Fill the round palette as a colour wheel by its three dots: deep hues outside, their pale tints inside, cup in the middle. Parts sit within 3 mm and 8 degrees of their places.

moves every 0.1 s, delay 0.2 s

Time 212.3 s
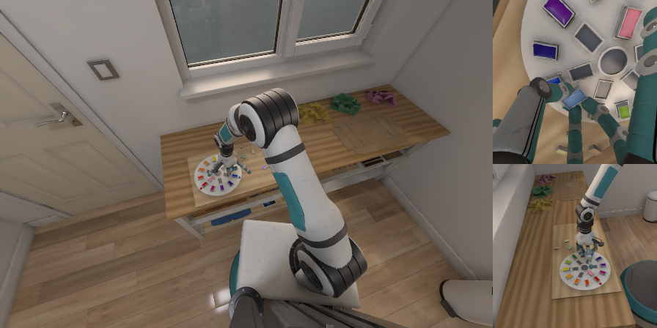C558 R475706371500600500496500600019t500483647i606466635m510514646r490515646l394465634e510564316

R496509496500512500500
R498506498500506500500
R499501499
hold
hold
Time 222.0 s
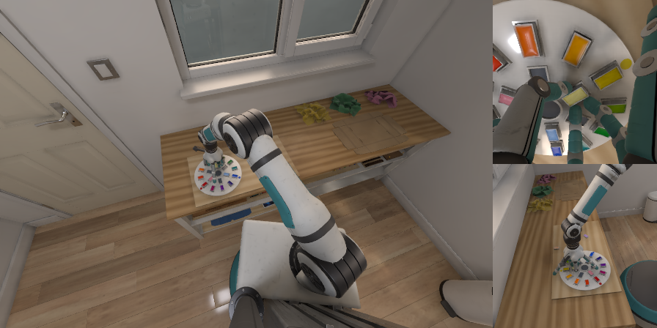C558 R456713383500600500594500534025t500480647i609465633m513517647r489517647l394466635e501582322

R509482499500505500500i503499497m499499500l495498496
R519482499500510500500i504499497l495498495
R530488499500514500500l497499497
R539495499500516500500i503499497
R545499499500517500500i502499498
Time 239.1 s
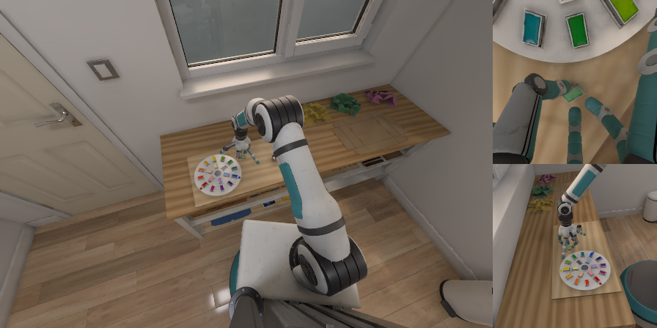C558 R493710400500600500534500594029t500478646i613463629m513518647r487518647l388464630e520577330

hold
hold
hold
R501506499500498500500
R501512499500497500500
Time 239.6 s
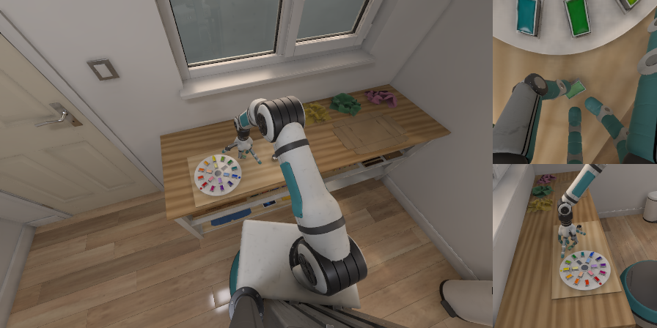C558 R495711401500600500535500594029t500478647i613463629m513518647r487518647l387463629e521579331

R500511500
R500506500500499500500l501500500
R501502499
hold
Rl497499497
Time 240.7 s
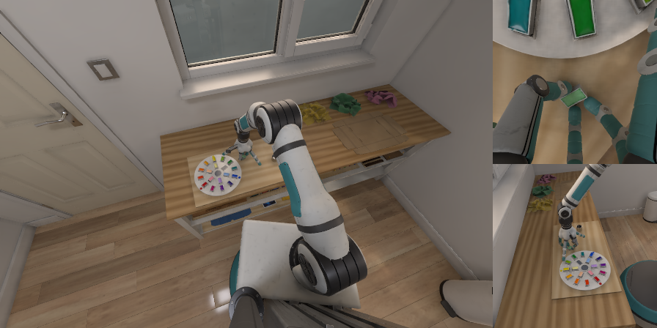C558 R495716402500600500532500595023t500481647i613463629m512516647r488516647l388464630e520582333

Rt500502499i499500501m499498499r501498499l502501502
Ri498501502m499498498l504501503
R500493499i497501503l504501504
R500486499500499500500m500499499r500499499l504501504
R498481497500495500500
R495479494500490500500i498500501l501500501
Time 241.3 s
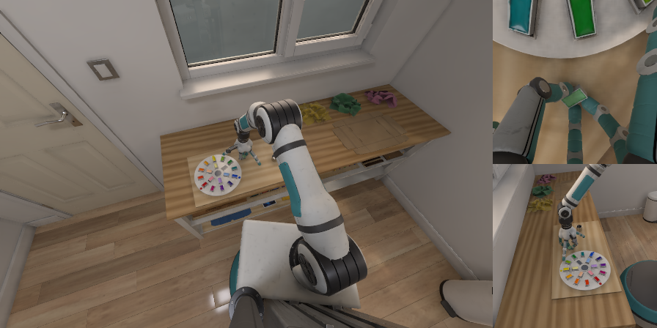C558 R495715401500600500532500595019t500482647i611464631m510514646r490514647l391464632e521582332

R491481491500486500500
R488486490500483500500
R485492489500482500500i497501502
R484497487500482500500
R484499486500482500500
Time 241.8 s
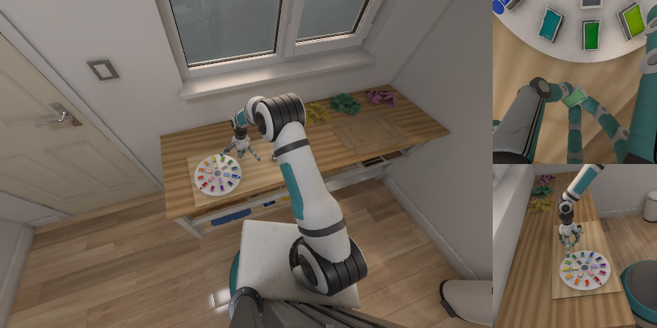C558 R491706399500600500511500599020t500482647i608465633m510515647r489515646l392465633e519575328

R484499486500482501500
R484499487500482501500
R484499487500482500500
R484499487500482500500
R484499486500482500500
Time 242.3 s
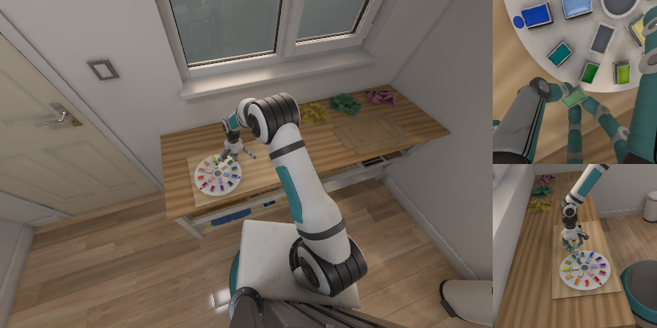C558 R482706392500600500476500597020t500482647i605465635m510515647r489515646l392464633e515573325

R484498486500483500500
R484499487500482500500
R485501488500482500500
R487504489500483500500
R490508491500485501500
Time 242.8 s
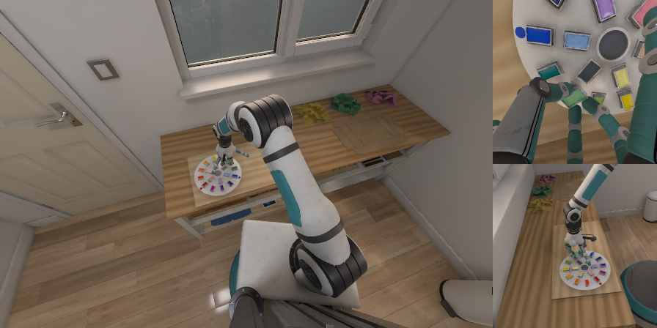C558 R472706385500600500445500583020t500482647i605465635m510515647r489515646l392464633e510572322

R493510493499488501500
R497506496500493500500
hold
hold
hold
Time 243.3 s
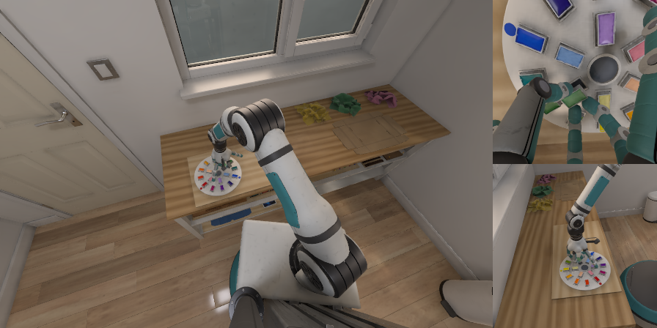C558 R467710381500600500426500567020t500482647i605465635m510515647r489515646l392464633e506574321

R501502499
R501505499
R500506499
R500505499
R501503499
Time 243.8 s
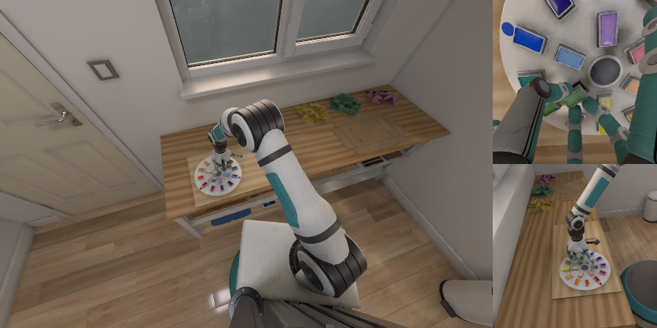C558 R467712381500600500426500567020t500482647i605465635m510515647r489515646l392464633e506575322

R501501499
hold
hold
R501499499m501499500r499499500
Rt500501500m500499500r500499500
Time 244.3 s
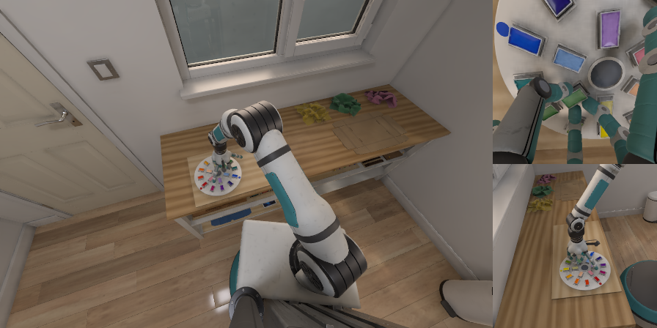C558 R467713381500600500426500567020t500482647i605465635m510514646r490515646l392464633e506576322

Rt500499500m500501500r500501500
Rm500501500r500501500
Rt500499500m501501500r499501500
Rt500499500m501501500r499501500
R501498499t500497500m502503500r498503500
R501497499t500496500i503499498l498500498
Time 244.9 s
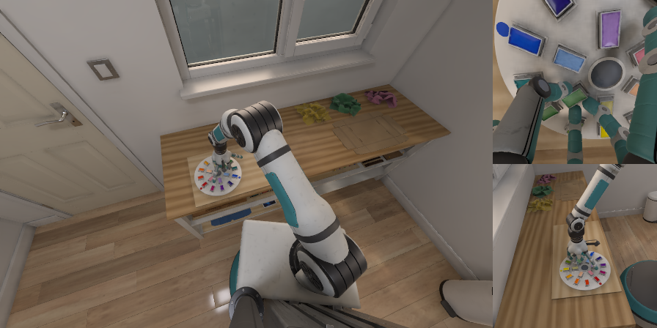C558 R467713381500600500426500567022t500481647i605465635m511515647r489515647l392464633e506576322

R501493499t500497500i505499496l497499497
R501489499i506498496m501501500r499501500l496499497
R501487499i504499496
R501488499i503499497
Rl497499498
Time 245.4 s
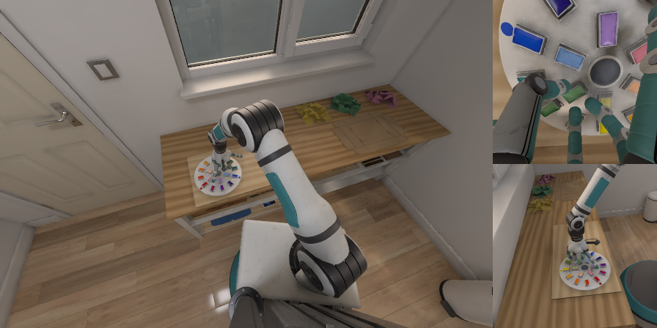C558 R467711381500600500426500567029t500477647i609464632m513518647r487518647l392465633e506574321

R500497499
hold
Ri501500500
R502498500500499500500t500499500m501501500r499501500
R510495501t500495500m503504500r497504500
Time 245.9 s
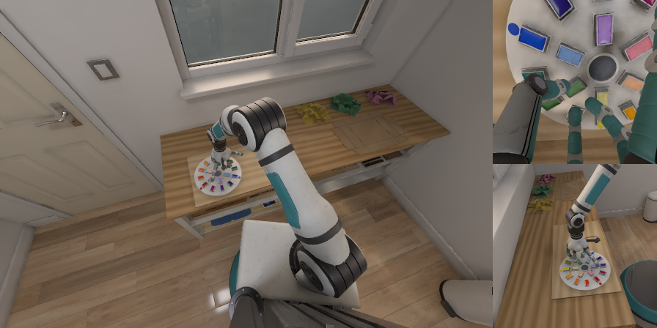C558 R467708381500600500426500567029t500477647i612463629m513518647r487518647l388463630e507572320

R520491503500499500500t500492500m505507500r495507500
R532493506500498500500t500491500m506508500r494508500
R541497508500498500500
R548499509500498500500
R551498510500498500500m501501500r499501500
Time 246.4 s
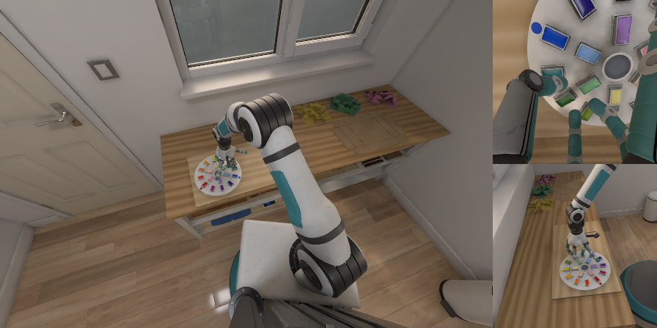C558 R475706383500600500424500565043t500470647i613463629m517524647r483524646l388464630e511569321

R553499510500498500500
R553500510500498500500
R552499510
R552498510500498499500
R553498510
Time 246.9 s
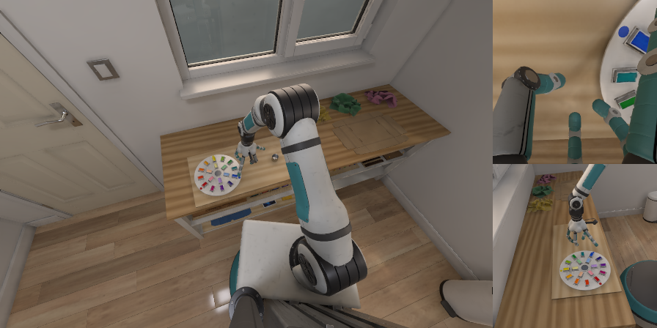C558 R500706388499600500422500562050t500467647i613463629m519527647r481527646l388464630e525566325

R552499510500498500500
R549499510500498500500
R544499509501498499500
R535498506501498499500
R524498504
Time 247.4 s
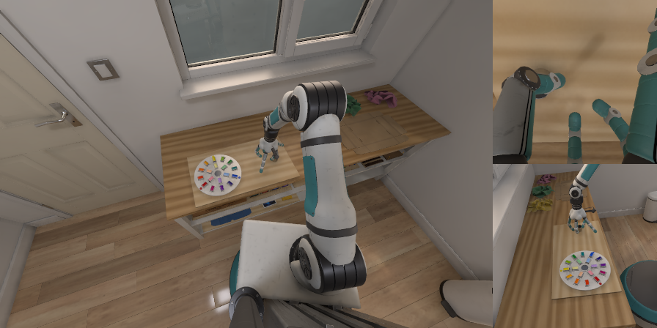C558 R531706394499600499420500559050t500467647i613463629m519527647r481527646l388464630e540566328

R512499501
hold
R501499499500500500500
hold
hold
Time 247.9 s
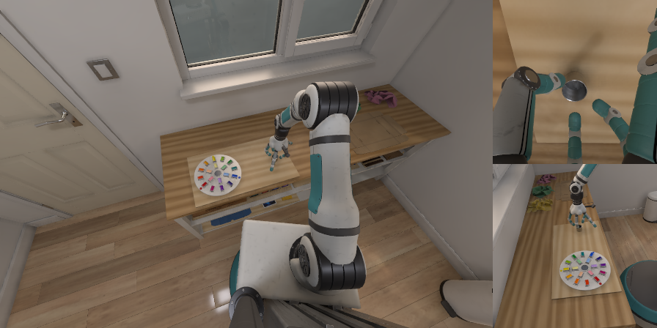C558 R542706397500600500418500558050t500467647i613463629m519527647r480527646l388464630e545566329

R501508499
R501517499
R501517500
R501510500
R500504499
